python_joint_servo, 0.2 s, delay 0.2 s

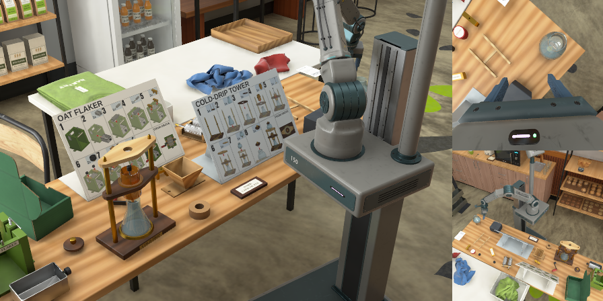R joints 109 42 -37 98 49 37 -49, -353 -432 229, -16 -26 -95, -84 55 -1, 84. Torso joints 609. Base. Camera 1141 1081 1119, -45 -72 -52, -85 53 0
arm.servo_j([1.909, 0.732, -0.638, 1.718, 0.864, 0.652, -0.862])
arm.gripper.move(0.084)
torso.move(0.609)
base.move(0.000, 0.000, 0.000)

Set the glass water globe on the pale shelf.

arm.servo_j([2.026, 0.930, -0.686, 1.427, 0.891, 0.729, -0.649])
